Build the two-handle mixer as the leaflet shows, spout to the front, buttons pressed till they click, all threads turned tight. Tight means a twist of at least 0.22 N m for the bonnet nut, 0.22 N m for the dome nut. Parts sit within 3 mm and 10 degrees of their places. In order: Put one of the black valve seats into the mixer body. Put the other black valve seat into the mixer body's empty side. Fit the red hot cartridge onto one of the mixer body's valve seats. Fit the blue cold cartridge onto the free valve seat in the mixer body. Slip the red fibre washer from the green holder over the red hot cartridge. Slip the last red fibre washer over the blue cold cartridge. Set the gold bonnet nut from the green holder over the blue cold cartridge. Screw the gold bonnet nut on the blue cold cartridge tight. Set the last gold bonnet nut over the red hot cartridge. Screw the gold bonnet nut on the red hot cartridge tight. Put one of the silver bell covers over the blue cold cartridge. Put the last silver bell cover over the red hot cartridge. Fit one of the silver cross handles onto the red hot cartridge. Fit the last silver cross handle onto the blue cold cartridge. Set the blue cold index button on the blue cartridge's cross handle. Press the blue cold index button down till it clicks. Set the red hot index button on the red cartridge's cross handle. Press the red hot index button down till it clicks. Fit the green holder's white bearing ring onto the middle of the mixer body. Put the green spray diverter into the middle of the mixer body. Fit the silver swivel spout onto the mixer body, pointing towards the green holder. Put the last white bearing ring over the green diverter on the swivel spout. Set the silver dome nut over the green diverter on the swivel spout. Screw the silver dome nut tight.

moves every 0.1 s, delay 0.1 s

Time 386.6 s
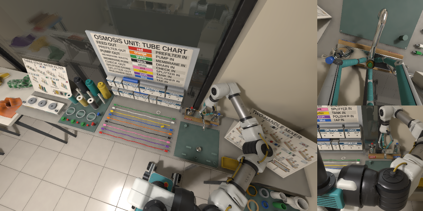C560 R587725361499600499415499552026t500481698i515510699m482511699e617664277

R498506499
R498505499
hold
R498501499
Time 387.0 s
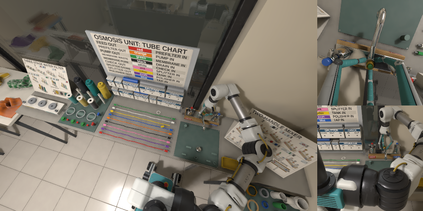C560 R587727360499600499415500552026t500481698i515510699m482511699e617665277

hold
hold
R499500499500498500500
R499500499500496500500
hold
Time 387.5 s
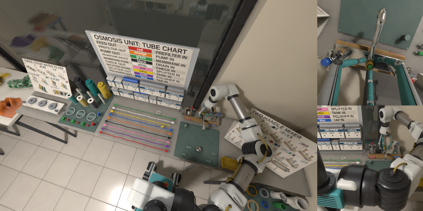C560 R587727361499600499414499552026t500481698i515510699m482511699e617665277

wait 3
R499499500t500515495i477487490m523488491
Rt500499500i500500501m500500501
R498499500i501500500m499500500
Rt500499500i501501500m499501500
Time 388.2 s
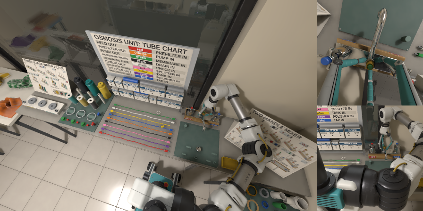C560 R587727361499600499413499549029t500479698i516511700m480511700e617665278

Rt500499500i501501500m499501500
Rt500498500i502501500m499501500
Rt500494501i506503500m497502500
R499498499t500494501
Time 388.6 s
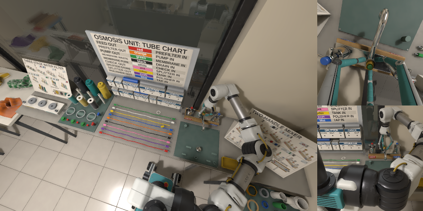C560 R587727361499600499413500549035t500476698i519512700m478513700e617665278

Rt500496501
Ri502500500
hold
hold
R499487499
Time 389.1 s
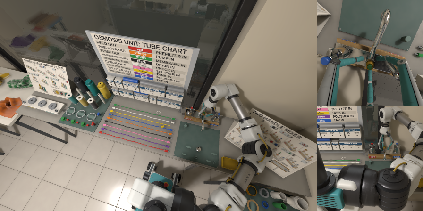C560 R587727361499600499413499549043t500472699i524514700m476514700e617665277

R499475499
R498468499501499500500
R497471498502498500500
R495478497505495502500e507492493
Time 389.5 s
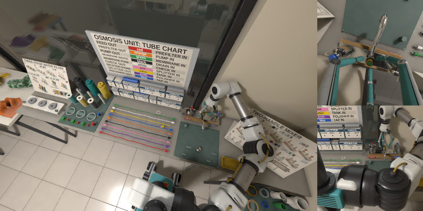C560 R587719361499600500412499548043t500472699i524514700m476514700e617661278

R492485495507493503500e512496486
R487490491511489505500
R482493489513486507500
R479495487515484508500
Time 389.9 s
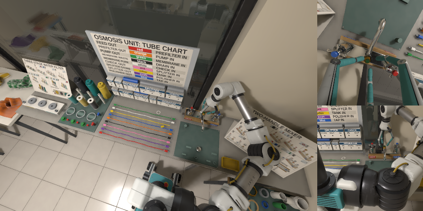C560 R583715359492599512408489536043t500472699i524514700m476514700e622661272

R478496486516483508500
R479497487516484507500
R481498488515485507500
R486498491512488506500
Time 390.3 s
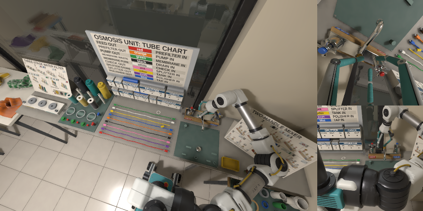C560 R576715356482595527404477516043t500472699i524514700m476514700e628666261

R491499494508491505500
R495499497505495503500
hold
hold
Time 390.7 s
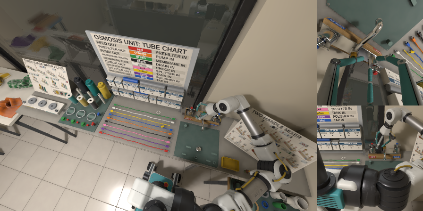C560 R574714356477592531404473509043t500472699i524514700m476514700e630668257

hold
Ri501500500m499500500
Rt500490503i509505503m491505503
Rt500468505i528516505m472516505
Rt500450503i546527502m454527502
Rt500450498i548528497m452528497
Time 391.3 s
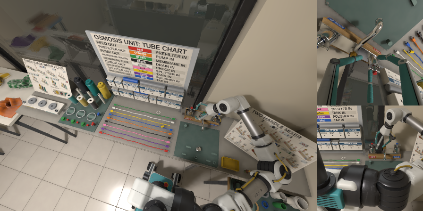C560 R574714356477592531404473509106t500440704i551529705m449529705e630669257

Rt500464495i533519495m467519495
hold
hold
hold
